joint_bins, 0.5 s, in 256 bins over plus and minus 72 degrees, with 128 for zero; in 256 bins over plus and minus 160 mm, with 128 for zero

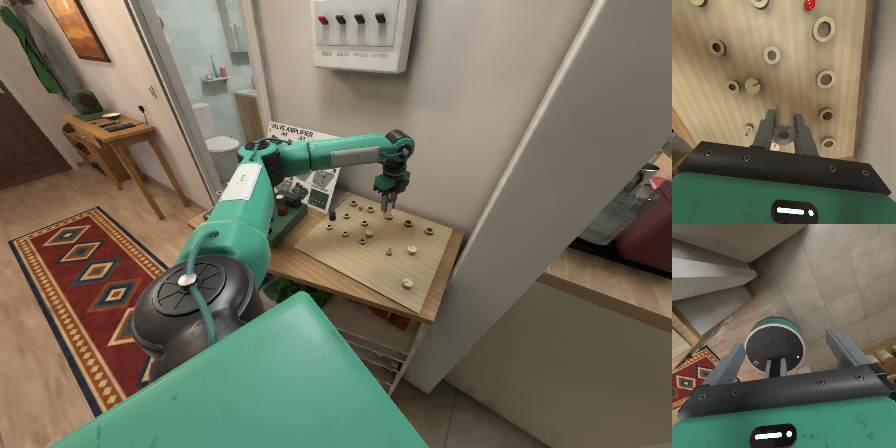R joints 84 38 -61 105 -88 115 -114, 551 -186 250, 0 0 -100, 0 -100 0, 110. L joints 88 61 -86 87 -91 91 -67, 627 448 120, 1 0 -100, 100 -6 1, 25. Torso joints 604. Base. Head 52 40. Camera 109 68 564, 47 60 -64, 79 -62 0

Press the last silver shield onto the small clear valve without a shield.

128 128 128 128 128 128 128 255 135 151 134 141 132 141 118 35 128 128 128 128 128 128
